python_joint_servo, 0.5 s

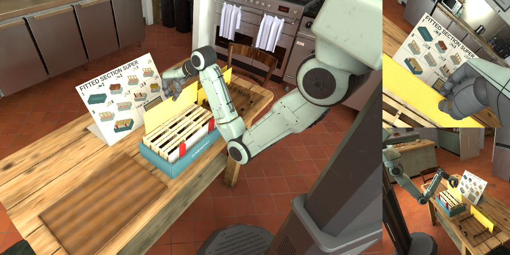R joints -22 18 125 5 -102 -6, 557 234 244, 7 2 -100, 86 51 7, 0, tips 20 46 148, 31 64 150, 8 64 150, -14 50 71. Torso joints 637. Base. Camera -260 447 871, 68 -25 -69, -32 -95 2
arm.servo_j([-0.386, 0.310, 2.186, 0.089, -1.787, -0.106])
arm.gripper.move(0.000)
arm.move_thumb(0.020, 0.046, 0.148)
arm.move_index(0.031, 0.064, 0.150)
arm.move_middle(0.008, 0.064, 0.150)
arm.move_ring(-0.014, 0.050, 0.071)
torso.move(0.637)
base.move(0.000, 0.000, 0.000)

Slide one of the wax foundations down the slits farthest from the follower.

arm.servo_j([-0.396, 0.299, 2.188, 0.091, -1.782, -0.092])
arm.move_thumb(0.020, 0.051, 0.147)
arm.move_index(0.030, 0.063, 0.149)
arm.move_middle(0.008, 0.061, 0.149)
